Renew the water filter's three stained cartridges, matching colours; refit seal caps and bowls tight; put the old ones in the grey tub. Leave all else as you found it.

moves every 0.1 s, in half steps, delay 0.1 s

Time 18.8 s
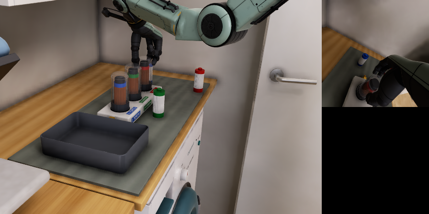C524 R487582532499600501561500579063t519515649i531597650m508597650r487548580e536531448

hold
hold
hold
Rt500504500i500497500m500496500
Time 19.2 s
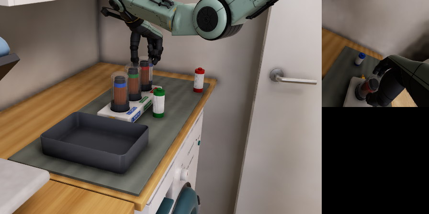C524 R487582532500600501566499575063t519515649i531597650m508597650r487548580e535529449

Rt500505500i500495500m500495500
Rt500505500i500495500m500495500
Rt500499500i500495500m500495500
Rt500504499i500499500m500498499
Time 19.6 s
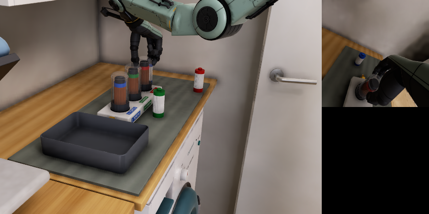C524 R487582532501600501565499576054t520519649i531592650m508592650r487548580e535529449

Rt501517497i499494499m500493498r500501497
Rt502533493i499486498m500486496r500500496
Rt503537491i499484497m500484495
R501500501500492500500t503532493i499487498m500486496r500500497
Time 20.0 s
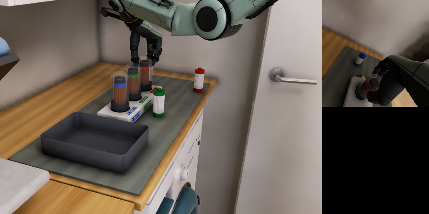C524 R487582532501600501565499576048t520522648i531589650m508589649r487549576e535529449

R501500501499478501500t502527494i499488498m500487497r500500497
R501500501499458501500t501521496i499491499m500490498r500500497
R501500501500438500500t501515498i499494499m500493499r500501497
R501500501501428501500t500510499i499497500m500496499r500501497
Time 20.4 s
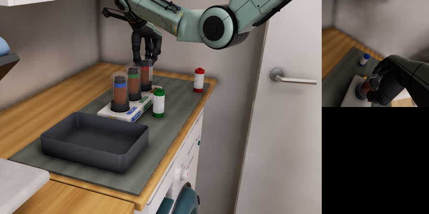C524 R487582532500600500546500589048t520522649i531589650m508589650r487548573e539533446

R501500501501426501500t500507499i500498499m500497499r500501497
R501500501500426500500t500506499m500498499r500501497
R503502503500428500500t499505500i500499500m500498500r500501499
R501500501500432503500t499508499i499497500m500496499r500501501
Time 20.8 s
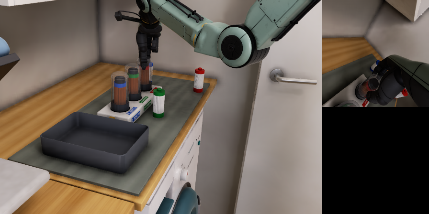C524 R487582532501600500492500600050t520521649i531589649m508589649r486550569e550543441

R501500501500434503500t499513498i499495500m500495499
R501502501500432503500t499515497i499493499m500493498r500501500
R501502501499432501500t499514498i500494499r500501498
R501502501500434500500t499512498i500495499m500494499
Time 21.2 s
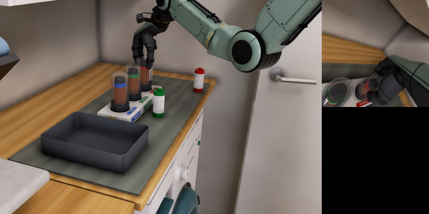C524 R487582532500600500444500583049t520521649i530589650m508589650r486551570e558546442

R500502503500434500500t499511498m500495499
R503500503499432501500t499510499i499496500r500500499
R503502503499430501500
R500502503499430501500
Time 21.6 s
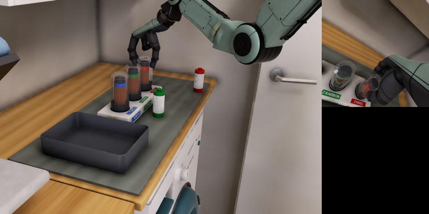C524 R487582532500600501411500545049t520521649i531590650m508589650r486552568e560543449

R501502501497428500500m500496499
R503502503497428500500t498509499i500497499
R500502503499436501500t498507499i500497499m500497499
R500502503499444501500
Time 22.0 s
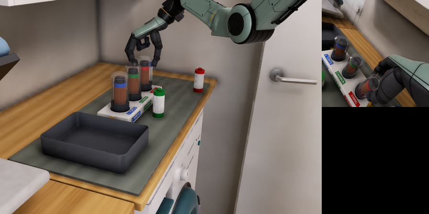C524 R487581532500600500400500494049t521521649i531590650m508589650r486552567e558533462

R501502501499448499500t498508499m500496500
R500502503499454499500t498512498i499495499m500494499
R500502503499458499500t498514498i499493499m500492498
R501500501500468500500t498513498m500493498
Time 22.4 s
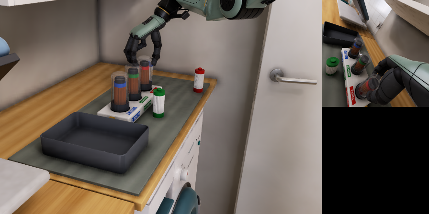C524 R487582532500600500409500458049t521522649i531590650m508589650r486552567e553520473

R501500501500484500500
Rt498512498
hold
hold
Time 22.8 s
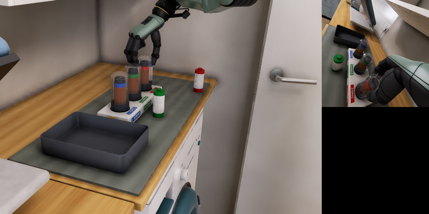C524 R487581532500600500414500448049t520522649i531590650m508589650r486552567e550512477

R500500503500502500500t499506499i500497500m500496499
R500500503500504500500t500501500i500499500m500499500
R501500501499508499500t500499500i500501500m500501500
R501500501499512499500
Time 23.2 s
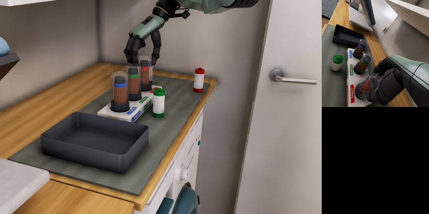C524 R487581532499600500413500450050t520521649i531591650m508590650r486552567e551513477

R500502503500522500500t500499500i500501500m500501500
R500502500500532500500t500499500i500501500
R501500499500542500500t500496500i499504500m500504500
R501500499500550500500t500495500i499506500m500505500r500498505
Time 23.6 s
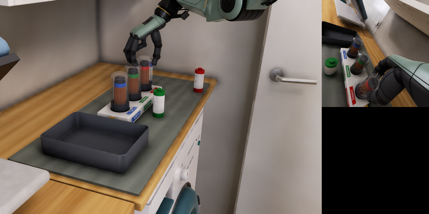C524 R487582532500600499405500468054t520520649i531593650m508592650r486552567e553521472

R499500499500554500500i500504500r500499506
R499502499500558500500i500501500r500499506
R499502499500564500500r500499506
R501500499500568500500r500499505
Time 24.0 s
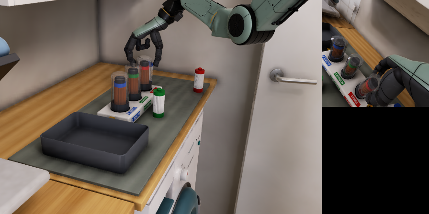C524 R487582532500600499401500510063t520515649i531597650m508597650r486550574e558534461

R501500499503568500500r500499504
R499500499503568500500
R499502499501566499500
R499502501501566499500r500500501
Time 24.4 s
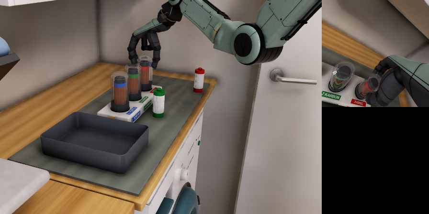C524 R487581532499600500423500564063t520515649i531597650m508597650r487549579e560544447

R499502501501566499500
R499500499501566499500
R500502497499566499500
R500500500500566497500
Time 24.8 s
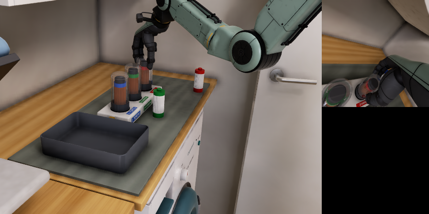C524 R487582532499600500458500591063t520515649i531597650m508597650r487549580e558546442

R499500501500568497500
R497502500500570497500
R497500500500572497500
R499500499500574497500
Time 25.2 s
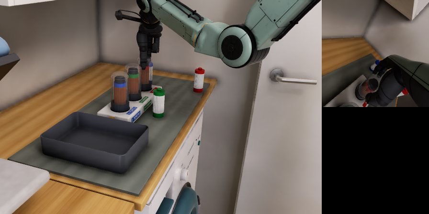C524 R487581532499600500516500599063t520515649i531597650m508597650r487549580e547541442

R500500500500576497500
R500500500500568497500
R499500499500552497500
R501500499497532497500
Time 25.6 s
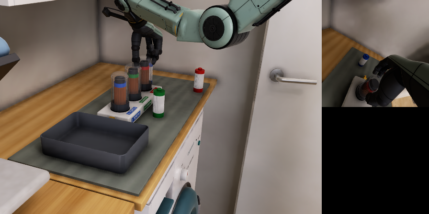C524 R487582532499600501558500581063t520515649i531597650m508597650r487549580e538533446

R501498499499512499500
hold
hold
hold
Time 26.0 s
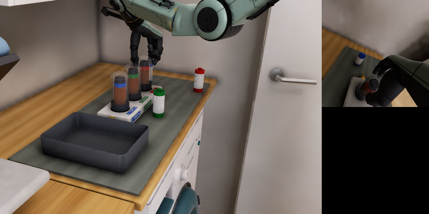C524 R487581532500600501566499575063t520515649i531597650m508597650r487549580e535529449

Rt500504500i500497500m500496500
Rt500505500i500495500m500495500
Rt499505500i500495500m500495500
Rt499504500i500495500m500496500
Rt500504500i500499500m500498500
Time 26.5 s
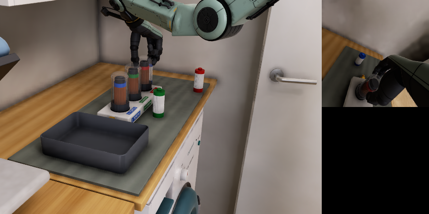C524 R487582532500600501565500576054t520519649i531592650m508592650r487549580e535529449

Rt501517497i499494499m500493498r500500497
Rt502529494i499488498m500488496r500500496
Rt502531493i499487498m500487496
R501498501500492500500t502528493i499486497m500485496r500500497
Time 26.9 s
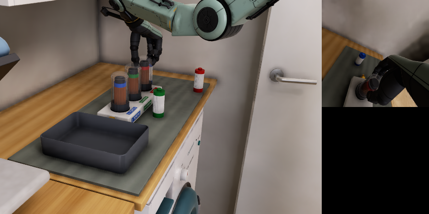C524 R487582532500600501565500576048t520522648i530589650m508589649r487549576e535529449

R501498501500478500500t501524495i499489498m500488497r500500497
R501498501500458500500t500519497i499491499m500491498r500500497
R501498501500438500500t500515497i499493499m500493498r500501497
R501498501500428500500t500510498i500496499m500495499r500501497
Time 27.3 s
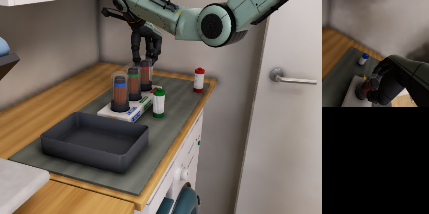C524 R487582532500600500551500586048t520522649i531589650m508589649r487549573e539534446

R501500501500426500500t500508499i500497499m500496499r500501497
R501500501501426501500t500507500i500498500m500497500r500501497
R501498501500430503500t500510499i499497500m500495499
R501500501499432501500t500514498i499495500m500494499r500501498
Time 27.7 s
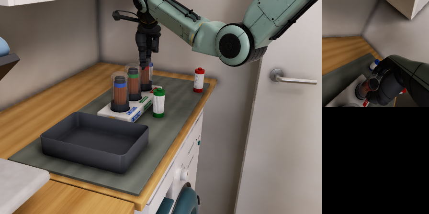C524 R487581532501600500499500600050t520520649i531589649m508589650r487550569e550543441

R501500501500432500500t499512498
R501500501501432501500t499511499i500496500m500495499
R501500501500434503500t499509499i500497499m500496499
R503500503499434501500t498507499i500498499m500497499
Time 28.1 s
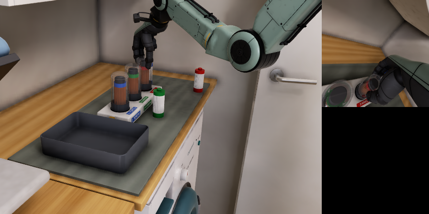C524 R487581532501600501450500586049t521521649i531589650m508589650r486551567e557546442

R503500503499434501500t498505499m500497499r500500501
R501500501499432501500r500499502
R500500503499430501500t498509499i499496500m500495499
R501500501499430501500t499513498i499494499m500494498r500500501
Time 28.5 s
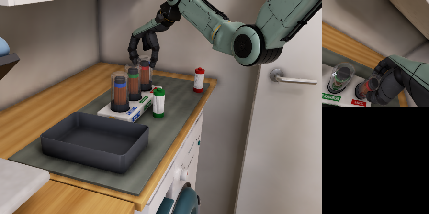C524 R487581532500600501411500545050t520520649i531590650m508589650r487551569e560541452

R503500503497428500500t499516497i499494499m500493498r500501499
R501500504497428500500t499514498
R500500503499436501500t499512498
R501500501499444501500m499494499r500500499
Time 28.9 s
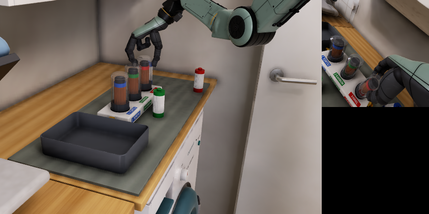C524 R487581532500600500400500499049t521522649i531590650m509589650r486551568e558533462

R501500501499450499500
R500500503499454499500t498511499i500494500m500494499
R500500503499458499500
R501498501500468500500
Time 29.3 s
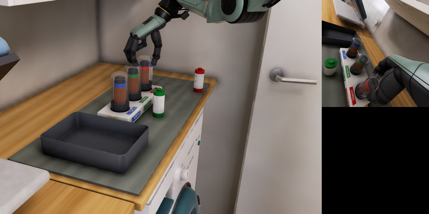C524 R487581532500600500409500458049t521522649i531590650m508590650r487551567e552516475

R501500501500484500500t497509498i499495499m500495499
Rt497506499i499497499m500496499
Rt497504499m500497499r500500501
Rt498506499m500496499r500500502
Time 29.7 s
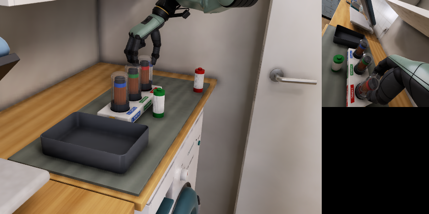C524 R487581532499600500414500448050t520522649i531590650m508590650r487551567e550513477

Rt499503500i500498500m500497500r500500501
R500500503499502499500t500501500i500499500m500499500r500500499
R500500503499506499500t500499500i500501500m500501500
R501500501500508500500
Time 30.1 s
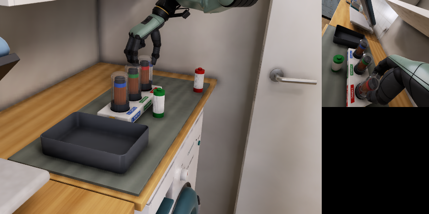C524 R487581532500600500414500449051t520521649i531591650m508591650r486551568e550512477

R501500501500514500500t500499500i500501500m500501500
R500500500500526500500t500499500i500501500m500501500
R500500500500538500500t500495500i500504500m500504500
R501500499500546500500i499506500m500505500r500498505
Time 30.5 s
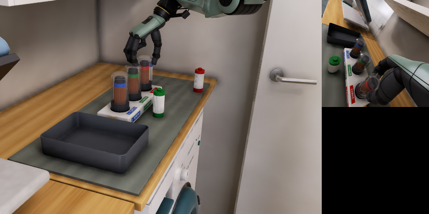C524 R487581532500600500408500460054t520520649i531593650m509592650r487551568e553519473

R500500497500552500500i499504500r500497507
R499502499500554500500t499499500i500501500r500497508
R499502499500560500500i500499500r500499507
R500502500500566500500
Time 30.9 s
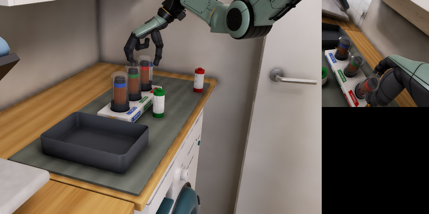C524 R487581532500600500400500503063t520515649i531598650m509597650r487548576e558535460

R501500499500570500500
R499500499501568499500
R499500499501566499500r500500501
R499502499501566499500
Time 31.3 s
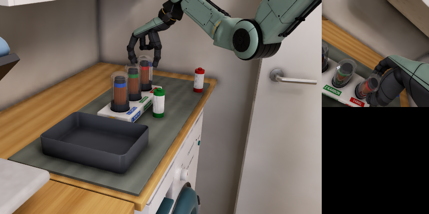C524 R487581532500600499412500547063t519515649i531597650m509597650r487548579e560542451

R500502500501566499500
R500502500501566499500
R497500500501566499500
R499502499501566499500
